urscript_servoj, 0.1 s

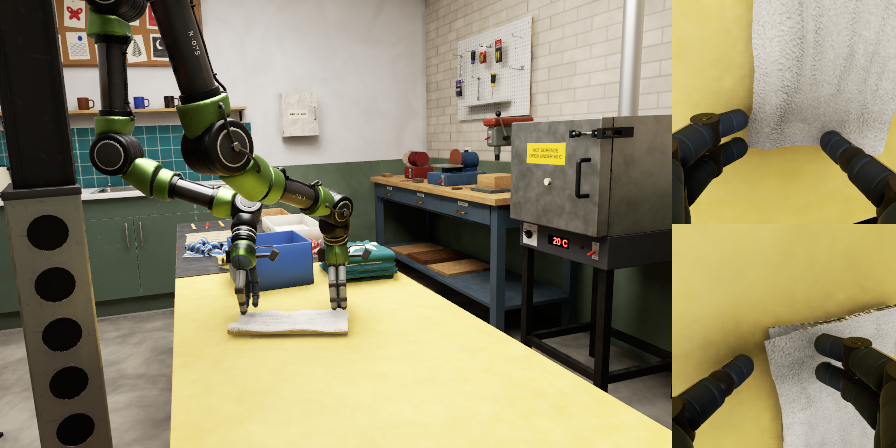R joints -19 9 62 14 -54 134, 466 -101 833, -15 -29 -94, -52 -79 33, 44, tips 0 -31 145, 12 30 146, -12 30 146. L joints -30 -12 82 48 -78 72, 269 0 843, -4 -12 -99, -55 -83 12, 52, tips 0 35 146, 12 -34 146, -12 -34 147. Torso joints 840. Base. Camera -110 -1109 1227, 49 86 -17, 86 -50 -4
servoj([-0.3276, 0.1501, 1.0815, 0.2487, -0.9389, 2.3400]) # right
rq_move(166) # right
set_thumb([0.000, -0.031, 0.145]) # right
set_index([0.012, 0.030, 0.146]) # right
set_middle([-0.012, 0.030, 0.146]) # right
servoj([-0.5228, -0.2008, 1.4277, 0.8447, -1.3574, 1.2531]) # left
rq_move(150) # left
set_thumb([0.000, 0.035, 0.146]) # left
set_index([0.012, -0.034, 0.146]) # left
set_middle([-0.012, -0.034, 0.147]) # left
set_torso([0.840])
set_base([0.000, 0.000, 0.0000])

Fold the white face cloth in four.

servoj([-0.3232, 0.1372, 1.1067, 0.2577, -0.9428, 2.3335]) # right
servoj([-0.5191, -0.2049, 1.4401, 0.8425, -1.3656, 1.2573]) # left
rq_move(149) # left
set_thumb([0.000, 0.036, 0.146]) # left
set_base([0.000, 0.000, 0.0001])
